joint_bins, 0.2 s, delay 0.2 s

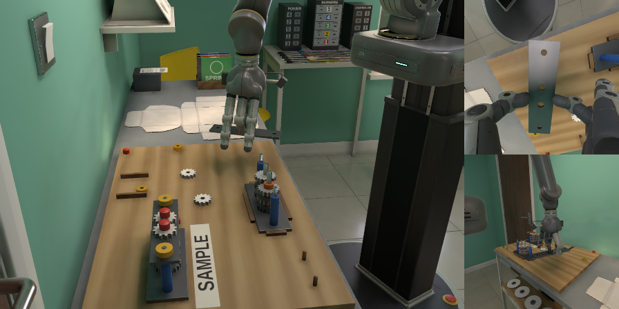R joints 17 35 -8 129 11 19 -88, 428 -164 108, 1 0 -100, 71 71 0, 39, tips 0 -32 159, 30 107 171, 0 30 161, -30 103 173. Torso joints 848. Base. Camera 1016 761 555, -46 -78 -43, -86 51 0

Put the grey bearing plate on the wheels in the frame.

92 127 112 125 139 138 179 40 128 128 128 128 128 128 128 128 128 128 132 125 128 128 128 128
